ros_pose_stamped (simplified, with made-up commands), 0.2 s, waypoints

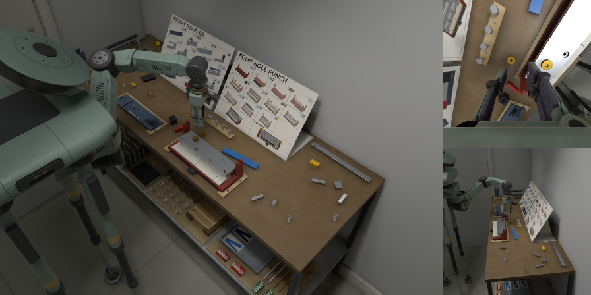R 640 -23 119, 0 0 -100, -89 -45 0, 40. Base. Camera -123 -926 1201, 48 49 -73, 71 -70 0
pose: {position: {x: 0.6401, y: -0.0227, z: 0.1185}, orientation: {x: 0.851, y: -0.525, z: 0.001, w: 0.000}}
gripper: {position: 0.0399}
base: {forward: 0.0000, left: 0.0000, turn_left: 0.000}

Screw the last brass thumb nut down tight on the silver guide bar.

pose: {position: {x: 0.6487, y: -0.0183, z: 0.1064}, orientation: {x: 0.948, y: -0.318, z: 0.000, w: 0.000}}
base: {forward: -0.0001, left: -0.0002, turn_left: 0.000}
